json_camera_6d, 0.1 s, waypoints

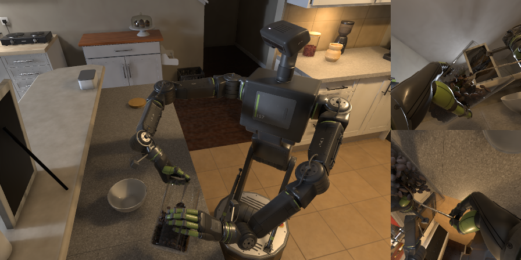R -31 184 872, 95 26 -14, -14 82 56, 0, tips 16 37 124, 24 49 125, 6 48 123, -10 43 56, -22 41 51. L -57 286 737, -96 13 23, 26 65 71, 96, tips 19 14 122, 19 -111 120, 4 -109 124, -13 -109 119, -28 -103 103. Camera 1727, 0 -80 -60
{"right": {"position": [-0.031, 0.184, 0.872], "rotation": [-0.265, 0.511, -0.818, -0.142, 0.818, 0.557], "gripper": 0.000, "thumb": [0.016, 0.037, 0.124], "index": [0.024, 0.049, 0.125], "middle": [0.006, 0.048, 0.123], "ring": [-0.010, 0.043, 0.056], "little": [-0.022, 0.041, 0.051]}, "left": {"position": [-0.057, 0.286, 0.737], "rotation": [0.059, -0.748, 0.661, 0.257, 0.651, 0.714], "gripper": 0.096, "thumb": [0.019, 0.014, 0.122], "index": [0.019, -0.111, 0.120], "middle": [0.004, -0.109, 0.124], "ring": [-0.013, -0.109, 0.119], "little": [-0.028, -0.103, 0.103]}}

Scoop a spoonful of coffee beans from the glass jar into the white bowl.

{"right": {"position": [-0.031, 0.178, 0.869], "rotation": [-0.244, 0.532, -0.811, -0.271, 0.766, 0.583], "gripper": 0.000, "thumb": [0.019, 0.065, 0.111], "index": [0.018, 0.033, 0.118], "middle": [0.005, 0.036, 0.115], "ring": [-0.010, 0.043, 0.056], "little": [-0.021, 0.040, 0.052]}, "left": {"position": [-0.056, 0.284, 0.736], "rotation": [0.057, -0.750, 0.660, 0.262, 0.649, 0.715], "gripper": 0.093, "thumb": [0.017, -0.040, 0.124], "index": [0.021, -0.087, 0.126], "middle": [0.004, -0.094, 0.126], "ring": [-0.012, -0.108, 0.120], "little": [-0.028, -0.102, 0.103]}}
